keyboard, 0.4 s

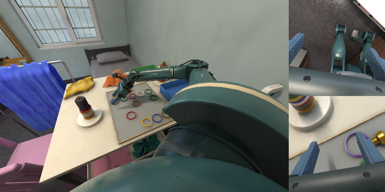R -195 412 456, -70 71 -12, -17 0 99, 67. L -391 146 -48, 0 100 0, 65 0 76, 110. Base. Head -50 41. Camera 490, 0 65 76, 100 0 0

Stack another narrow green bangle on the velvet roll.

R> d48 f18 w55
